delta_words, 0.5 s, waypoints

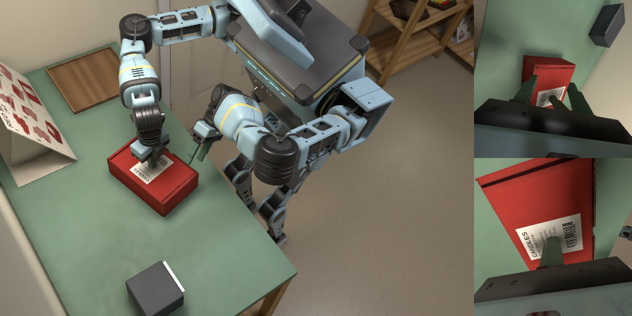R -127 1216 824, 3 100 -4, 65 1 76, 0. L 1 1160 815, -38 80 -47, -51 -61 -61, 60. Base. Camera 2128, 9 81 58, 99 -11 0

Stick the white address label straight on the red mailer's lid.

R right 21 up 8 away 25 tipright 1 L right 44 up 23 near 67 tipaway 14 tipright 12 B500500500
